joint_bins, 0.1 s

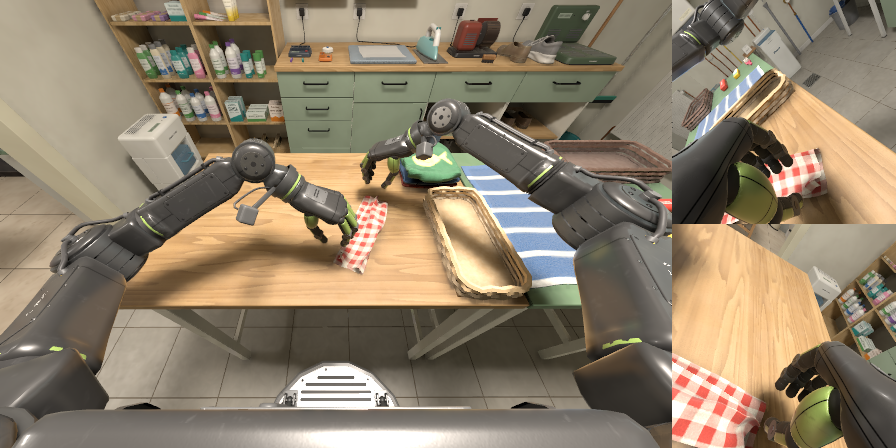R joints 81 36 -75 75 101 -62 -30, 584 -112 83, 1 7 -100, 43 90 7, 30, tips 15 24 125, 21 70 125, 4 69 125, -13 70 121, -28 72 109. L joints 64 33 -59 108 99 -71 -35, 388 4 83, -2 -17 -99, 18 97 -17, 29, tips 15 -25 125, 21 -69 125, 4 -70 125, -13 -70 122, -27 -71 109. Torso joints 315. Base. Head 0 50. Camera 100 0 479, 64 0 -77, 0 -100 0

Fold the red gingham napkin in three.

128 128 128 129 127 129 131 80 128 128 128 128 128 128 128 128 128 128 128 128 128 128 128 130 128 127 129 126 127 133 78 128 128 128 128 128 128 128 128 128 128 128 128 128 128 128 128 128 128 128 128 128
